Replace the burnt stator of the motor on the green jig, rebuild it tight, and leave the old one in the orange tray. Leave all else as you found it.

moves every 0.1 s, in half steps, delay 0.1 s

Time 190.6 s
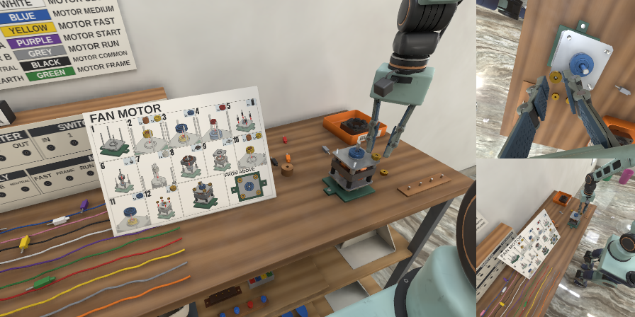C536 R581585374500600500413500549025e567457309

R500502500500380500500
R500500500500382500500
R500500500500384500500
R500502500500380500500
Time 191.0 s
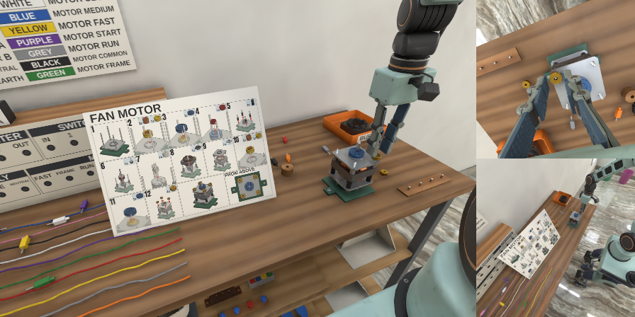C536 R581585374500600500407500463025e571457308

R500508500500382500500e529506500
R500514500500382500500e533508502
R500516500500382500500e532510505
R500516500500390500500e529510504
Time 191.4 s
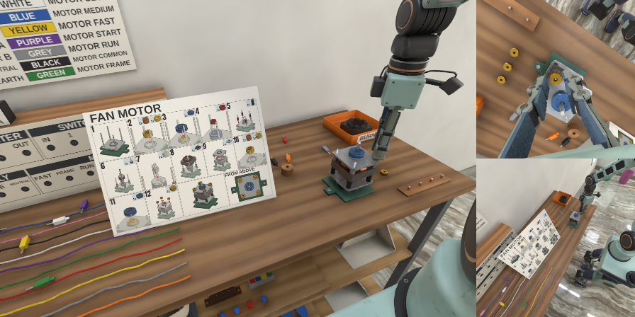C536 R581587374500600500471500404025e577459308

R500510500500430500500e520508501
R500504500500472500483
hold
hold
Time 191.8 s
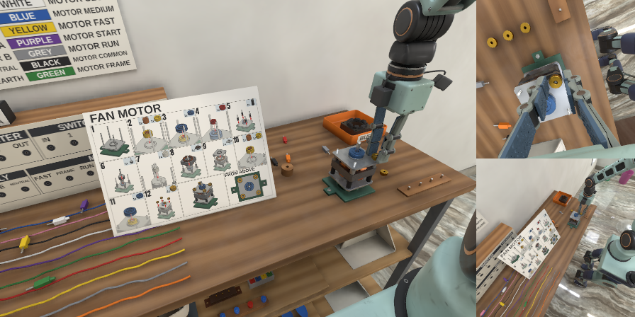C536 R581589374500600500525500403023e581460308

hold
hold
hold
R500500500500508500500
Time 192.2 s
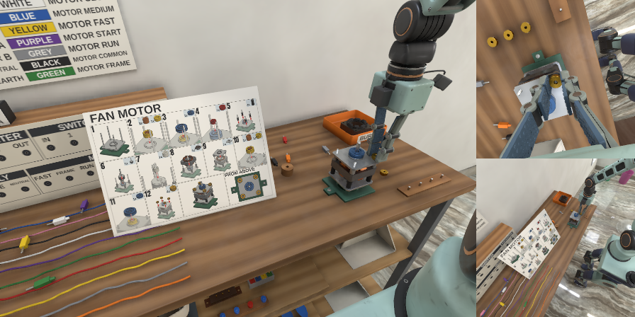C536 R581589374500600500525500403017e581460308

R500500500500550500500
R500500500500594500500
R500500500500616500500
R500500500500618500500
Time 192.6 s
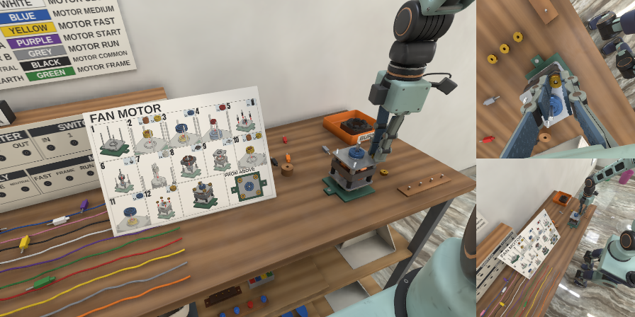C536 R581589374500600500488500401017e578460309

R500500500500618500500
R500500500500618500500
R500500500500618500500
R500500500500618500500
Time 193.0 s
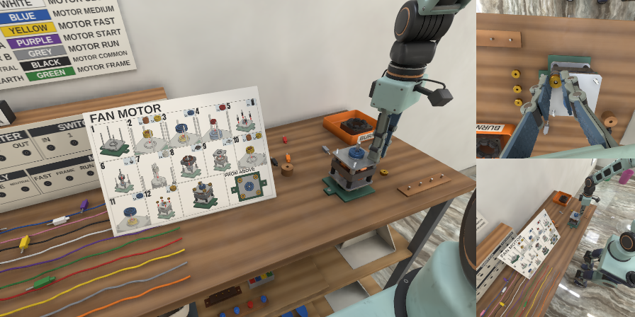C536 R581589374500600500415500448017e572459310

R500500500500620500500
R500500500500618500500
R500500500500616500500
R500500500500618500500
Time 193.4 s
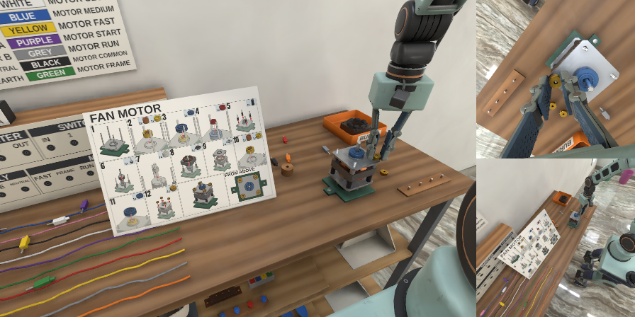C536 R581589374500600500406500534017e567458311

R500500500500618500500e484500506
R500500500500620500500
R500500500500620500500
R502500499500618500500
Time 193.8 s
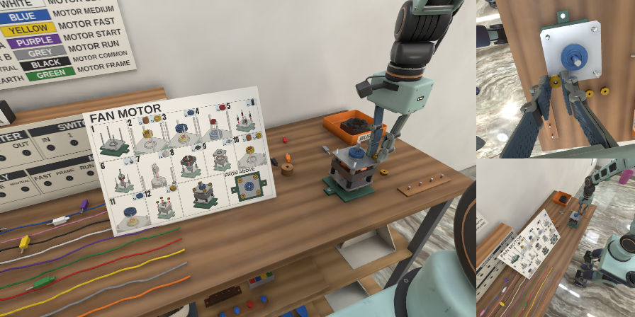C536 R581589374500600500468500595017e563458312

R502500499500616500500
R502500499500618500500
R500500500500618500500
R500500500500612500500
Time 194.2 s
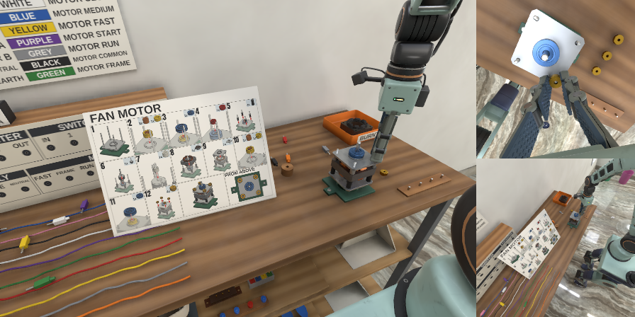C536 R581589374500600500553500584017e558459314

R500500500500570500500
R502500499500526500515
R502500499500504500508
hold
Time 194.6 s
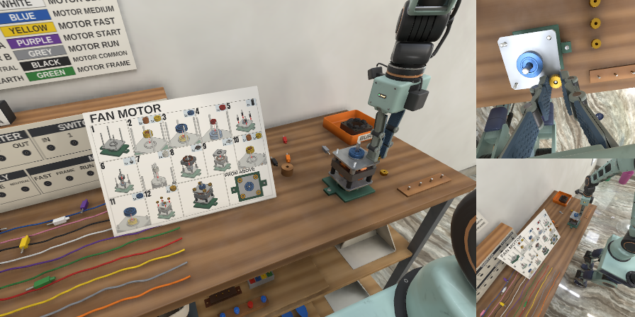C536 R581589374500600500590500545018e554459315

hold
R498498501500492500500
R498494501500450500500
R500488500500406500500
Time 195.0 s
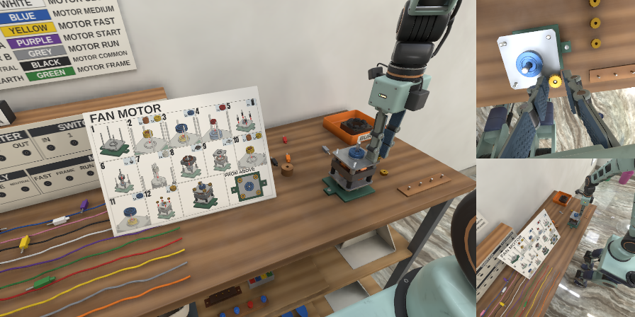C536 R581589374500600500589500546026e554459315

R500484500500384500500
R500484500500382500500
R500488500500382500500
R501492502500380500500e528496488
